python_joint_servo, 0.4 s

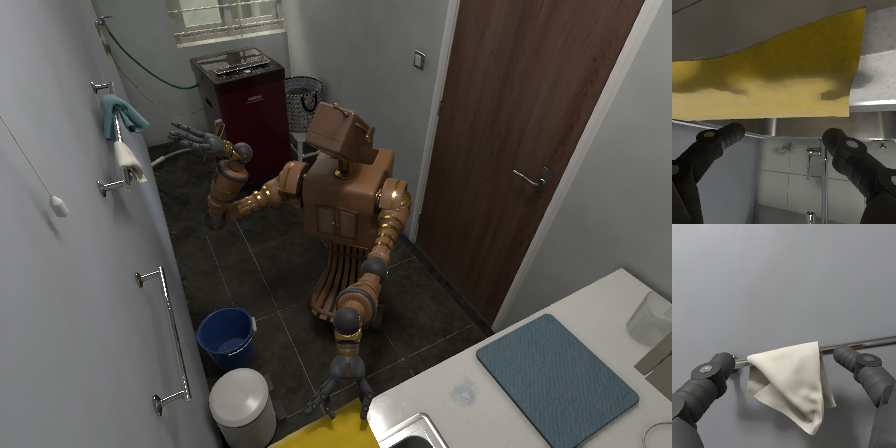R joints 73 41 134 -3 -88 107, 420 -446 1366, 68 -50 54, -55 -83 -8, 80, tips 0 -50 145, 23 101 131, 0 48 147, -23 100 132. L joints 81 -1 39 -15 -70 -73, 915 285 959, 74 24 -63, -31 95 0, 62, tips 0 41 145, 23 -103 129, 0 -39 146, -23 -101 131. Torso joints 477. Camera 1315 395 1998, -70 -24 -67, -32 95 -1
right.servo_j([1.267, 0.716, 2.344, -0.056, -1.544, 1.869])
right.gripper.move(0.080)
right.move_thumb(0.000, -0.050, 0.145)
right.move_index(0.023, 0.101, 0.131)
right.move_middle(0.000, 0.048, 0.147)
right.move_ring(-0.023, 0.100, 0.132)
left.servo_j([1.413, -0.012, 0.673, -0.267, -1.227, -1.273])
left.gripper.move(0.062)
left.move_thumb(0.000, 0.041, 0.145)
left.move_index(0.023, -0.103, 0.129)
left.move_middle(0.000, -0.039, 0.146)
left.move_ring(-0.023, -0.101, 0.131)
torso.move(0.477)

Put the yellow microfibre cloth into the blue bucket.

right.servo_j([1.259, 0.623, 2.326, 0.320, -1.541, 1.717])
right.move_index(0.023, 0.104, 0.128)
right.move_ring(-0.023, 0.104, 0.128)
left.servo_j([1.414, -0.011, 0.643, -0.275, -1.188, -1.263])
left.move_thumb(0.000, 0.041, 0.146)
left.move_middle(0.000, -0.039, 0.147)
left.move_ring(-0.023, -0.103, 0.128)
